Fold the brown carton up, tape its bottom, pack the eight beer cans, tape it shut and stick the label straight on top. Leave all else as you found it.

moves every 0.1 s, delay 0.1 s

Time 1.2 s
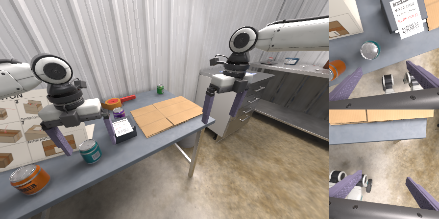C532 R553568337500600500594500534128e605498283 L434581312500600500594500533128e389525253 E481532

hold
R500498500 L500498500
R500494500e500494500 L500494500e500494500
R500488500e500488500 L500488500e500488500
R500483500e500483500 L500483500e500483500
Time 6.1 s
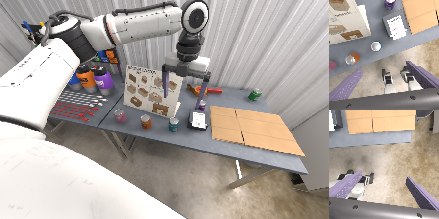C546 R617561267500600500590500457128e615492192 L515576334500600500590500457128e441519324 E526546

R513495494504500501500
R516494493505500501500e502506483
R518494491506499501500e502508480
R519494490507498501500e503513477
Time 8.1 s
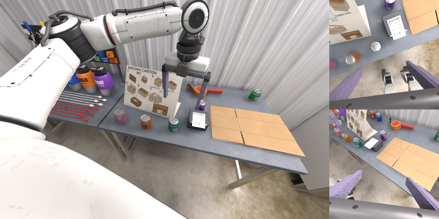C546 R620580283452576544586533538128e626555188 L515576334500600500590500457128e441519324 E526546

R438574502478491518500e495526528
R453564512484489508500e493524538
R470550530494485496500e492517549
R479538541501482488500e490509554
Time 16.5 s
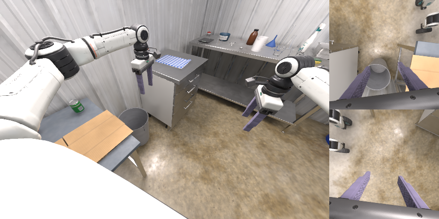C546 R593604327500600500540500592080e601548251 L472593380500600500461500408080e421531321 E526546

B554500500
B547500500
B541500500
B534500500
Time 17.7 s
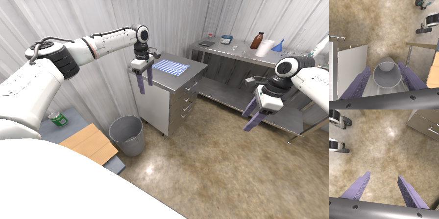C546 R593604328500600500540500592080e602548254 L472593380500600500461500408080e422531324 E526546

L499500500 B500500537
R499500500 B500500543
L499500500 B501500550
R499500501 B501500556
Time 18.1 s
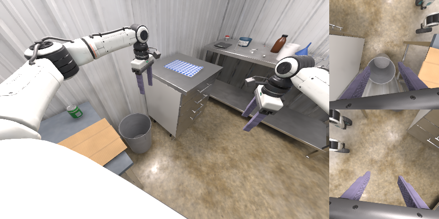C546 R593604328500600500540500592080e602548254 L472593380500600500461500408080e422531324 E526546

B500500562
L499500500 B500500566
B500500571
L499500500 B500500575
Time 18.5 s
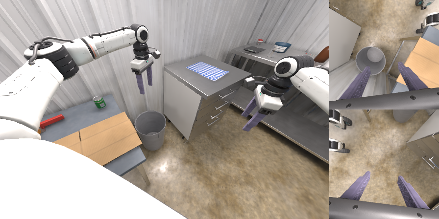C546 R593604328500600500540500592080e602548254 L471593380500600500461500408080e422531324 E526546

B500500578
B500500580
B500500582
R500500501 B500500583
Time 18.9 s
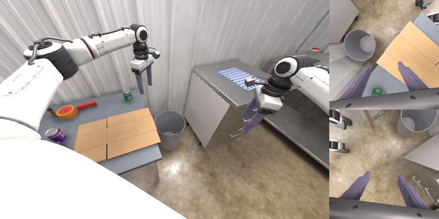C546 R593604328500600500540500592080e602548254 L471593380500600500461500408080e422531324 E526546

B500500582
B500500582
B500500580
B500500578
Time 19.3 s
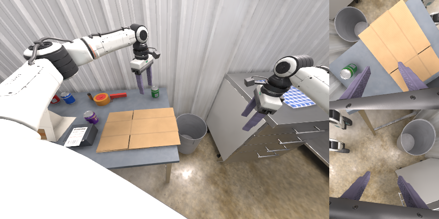C546 R593604328500600500540500592080e602548254 L471593380500600500461500408080e422531324 E526546

B500500575
R500500499 B500500572
B500500568
B500500563
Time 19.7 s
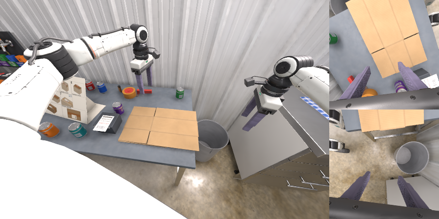C546 R593604328500600500540500592080e603548251 L471593380500600500461500408080e425531325 E526546

B500500557
L501500500 B500500551
B500500544
R501500500 B500500537
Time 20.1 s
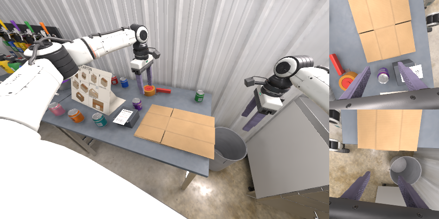C546 R593604328500600500540500592080e602548254 L471593380500600500461500408080e422531324 E526546

L501500500 B500500530
R501500499 B500500523
B500500515
R501500499 L501500500 B500500507
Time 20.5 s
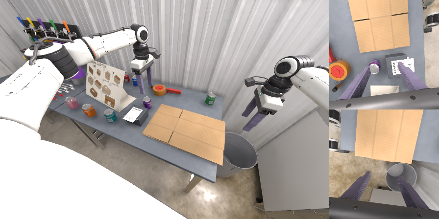C546 R593604328500600500540500592080e603548254 L472593380500600500461500408080e423531324 E526546

hold
hold
hold
L500500500
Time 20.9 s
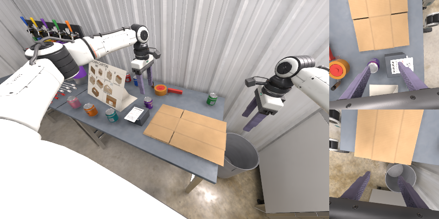C546 R593604327500600500540500592080e603548254 L472593380500600500461500408080e422531324 E526546

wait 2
R501517494500501500500 L502517497500501500500
R502535489 L504535494
R502546492 L503546495500501500500
R500545498 L501547499
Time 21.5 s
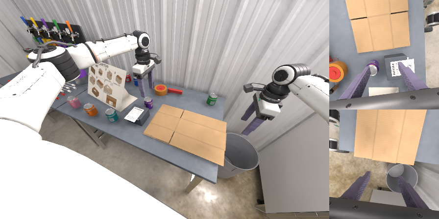C546 R594616325500600500540500591080e604555250 L473606378500600500459500409080e422537324 E526546

R499530499 L499549500
R500510500 L500545500e505516501
L501528500
hold
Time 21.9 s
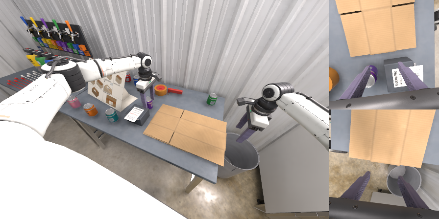C546 R594624324500600500540500591080e603558250 L473623378500600499459499409080e423544324 E526546

L500500500
hold
E498500
E481500
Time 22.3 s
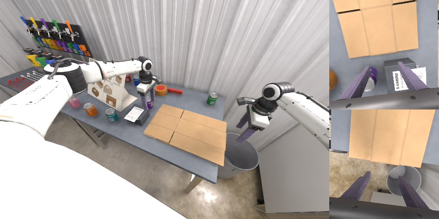C546 R593623325500600500540500592080e603558250 L473623378500600500459500409080e423544324 E526546

E453500
E424500
E410500
E419500
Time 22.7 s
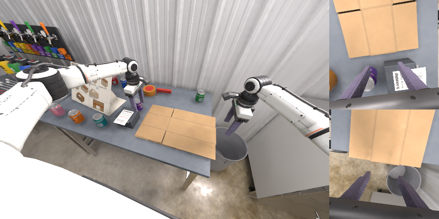C546 R571623342500600500520500598080e596558271 L442623370500600500479500402080e404544306 E514546

E446500
hold
hold
hold
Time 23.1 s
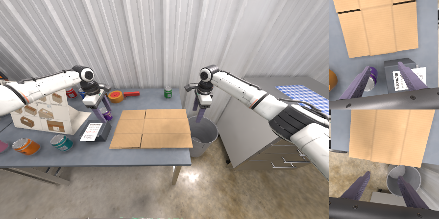C546 R542623356500600500497500600080e583558293 L410623352500600500503500400080e389544282 E500546

hold
hold
hold
R500514500 L501514500
R500528500 L501528500
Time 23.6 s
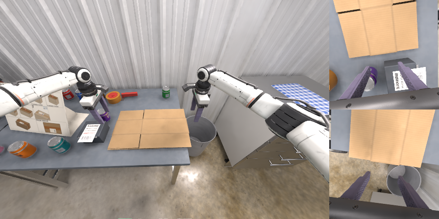C546 R542625356500600500497500600080e583559293 L410625352500600500503500400080e389545282 E500546

R499535500 L502535499
R499534501 L502533500
R499532500 L502534500
R499530500 L501532500
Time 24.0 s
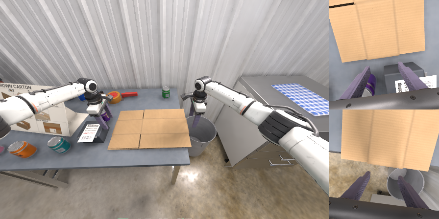C546 R542640356500600500497500600080e580565292 L411640352500600499503499400080e392552283 E500546

R498526500 L501527500
R497521500 L500523500
R497514500 L500518500
R500508500 L500512500
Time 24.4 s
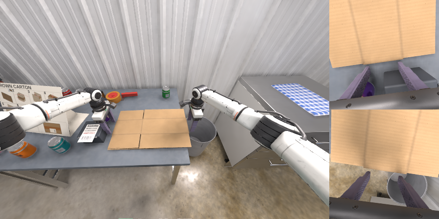C546 R541650356500600500496500600080e576569291 L411651352500600500503500400080e395557283 E500546

L500505501
hold
L500505500
hold
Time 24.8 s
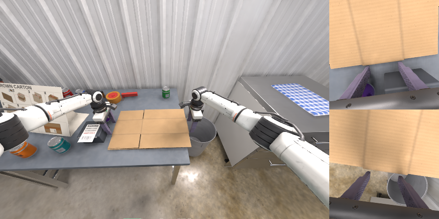C546 R541650356500600500496500600080e576569291 L411651352500600500503500400080e396558284 E500546

R498500501 L501505499
R492501501e495496503 L507503499e502497502
R485501500 L513502499
R484500500 L518501500
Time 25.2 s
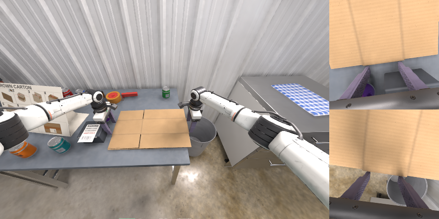C546 R538651356500600500497500600080e574568292 L412651352499600500503500400080e396557284 E500546

R483499500 L519500500
R481497499 L521500500
R480494499 L522500500
R480489499
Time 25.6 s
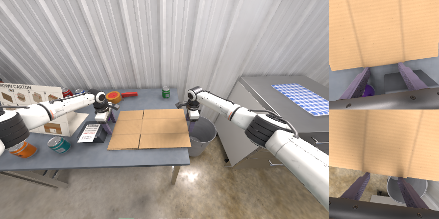C546 R538649356504600500497500600080e572568293 L412651352495600500504500400080e397556285 E500546

R481485499 L520500501
R483483499 L517500500
R485481499 L513500500
R485478499 L510499500
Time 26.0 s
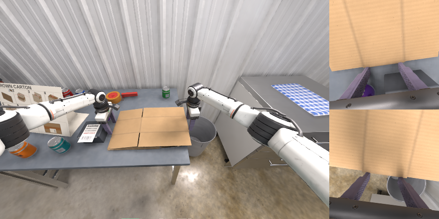C546 R538644356503600500497500600080e574566293 L412651352496600500503500400080e396556284 E500546

R486475499 L508499500
R488472500 L511499501
R491469500501500503500 L514499501
R492466500502500502500 L518499501
